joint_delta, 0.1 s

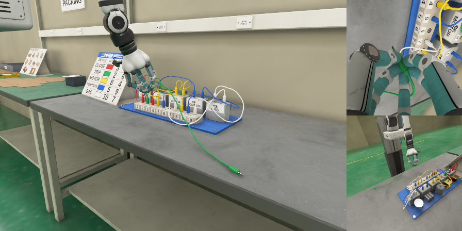R joints 7 40 127 20 -15 22, 552 -87 153, 44 -15 -89, 55 -73 40, 14, tips 0 -22 144, 11 -4 147, 8 9 145, -7 9 145, -11 -4 147. Torso joints 851. Camera -80 -672 302, 77 57 -29, 59 -80 2

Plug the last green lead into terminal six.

R492508487472447461498t500519489i468510472m481477477r520475475l535512470
